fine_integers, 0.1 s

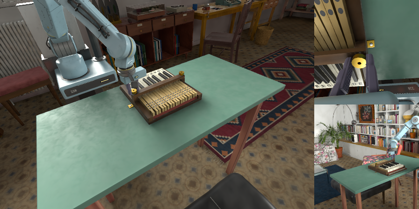R 528 167 91, -1 0 -100, 10 -100 0, 25. Base. Camera 1094 -16 479, -68 37 -63, 52 85 -8
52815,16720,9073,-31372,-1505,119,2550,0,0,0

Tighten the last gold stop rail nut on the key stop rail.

52423,16801,8973,-31144,3964,115,1811,1,1,0
